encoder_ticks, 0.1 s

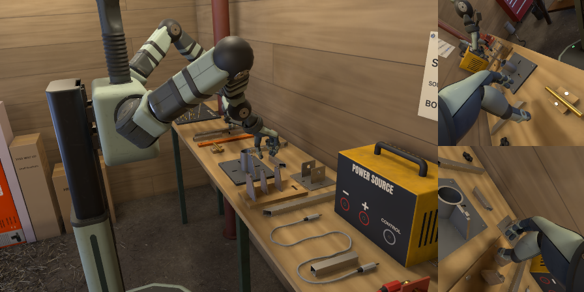R joints 133 34 48 130 51 21 -10, 463 -142 118, 3 0 -100, 99 15 2, 28, tips 13 20 104, 19 61 105, 5 60 105, -8 34 56. L joints 139 17 -9 99 -40 -44 -84, 465 196 126, 0 0 -100, 7 100 0, 66, tips 13 0 105, 20 -79 105, 5 -79 106, -8 -34 55. Torso joints 726. Base. Camera -7 -1084 572, 29 88 -37, 94 -33 -6
3558,2432,2600,3531,2626,2285,1931,28,13,20,104,19,61,105,5,60,105,-8,34,56,3624,2239,1951,3176,1591,1549,1088,66,13,0,105,20,-79,105,5,-79,106,-8,-34,55,726,0,0,2048

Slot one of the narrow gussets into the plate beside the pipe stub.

3570,2514,2558,3513,2606,2268,1842,29,13,19,104,19,61,105,5,60,105,-8,33,56,3625,2240,1951,3177,1591,1549,1087,66,13,0,105,20,-79,105,5,-79,106,-8,-33,55,726,0,0,2048
